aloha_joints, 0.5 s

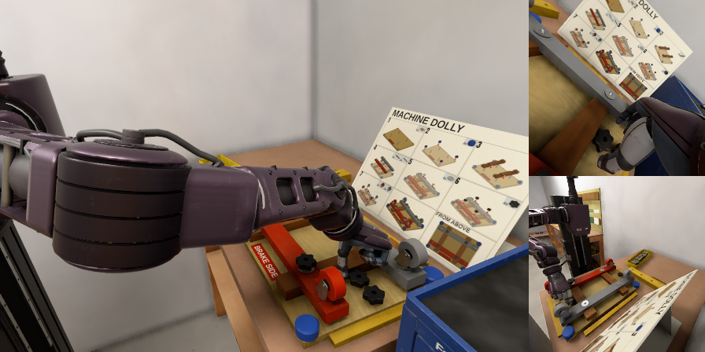R joints 93 58 -114 90 62 -40 49, 576 -295 60, 0 0 -100, 100 1 0, 35, tips 12 6 105, 12 72 106, 5 36 62, -8 34 55, -18 33 50. Torso joints 645. Base. Camera 288 -640 435, 30 86 -41, 93 -36 -7
[1.618, 1.012, -1.983, 1.575, 1.089, -0.694, 0.860, 0.44, 0.012, 0.006, 0.105, 0.012, 0.072, 0.106, 0.005, 0.036, 0.062, -0.008, 0.034, 0.055, -0.018, 0.033, 0.050, 0.645, 0.000, 0.000, 0.000]

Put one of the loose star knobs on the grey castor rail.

[1.576, 0.997, -1.980, 1.561, 1.032, -0.668, 0.904, 0.44, 0.012, 0.006, 0.104, 0.013, 0.073, 0.106, 0.005, 0.036, 0.062, -0.008, 0.034, 0.055, -0.017, 0.033, 0.050, 0.645, 0.000, 0.000, 0.000]
